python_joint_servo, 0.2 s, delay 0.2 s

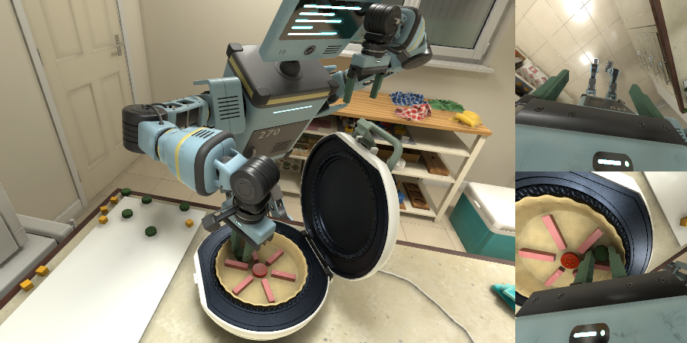R joints -44 123 73 87 -79 95 103, 525 -403 73, -11 -3 -99, -96 -26 11, 27. L joints 157 29 -82 105 132 -105 84, 352 100 311, 0 0 -100, 0 -100 0, 110. Torso joints 393. Base. Camera 896 -635 571, -69 48 -55, 53 84 7
right.servo_j([-0.771, 2.142, 1.283, 1.519, -1.378, 1.666, 1.801])
right.gripper.move(0.027)
left.servo_j([2.742, 0.509, -1.426, 1.834, 2.297, -1.832, 1.470])
left.gripper.move(0.110)
torso.move(0.393)
base.move(0.000, 0.000, 0.000)

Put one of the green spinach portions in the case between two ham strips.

right.servo_j([-0.772, 2.141, 1.281, 1.522, -1.379, 1.662, 1.802])
right.gripper.move(0.042)
